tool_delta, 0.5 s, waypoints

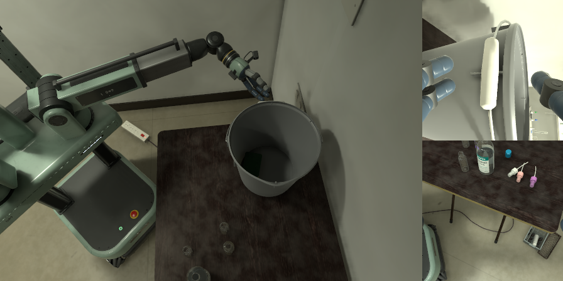R -420 731 -154, 67 64 37, 50 -3 -87, 126, tips 0 -75 146, 12 74 147, -12 74 147. L 111 813 594, 66 26 -71, 0 -94 -35, 72, tips 0 45 145, 12 -44 147, -12 -44 146. Camera 1066, -7 89 46, 100 8 0

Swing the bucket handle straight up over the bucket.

R500500500 L500530536499495503499t500499500i500500500m500500500
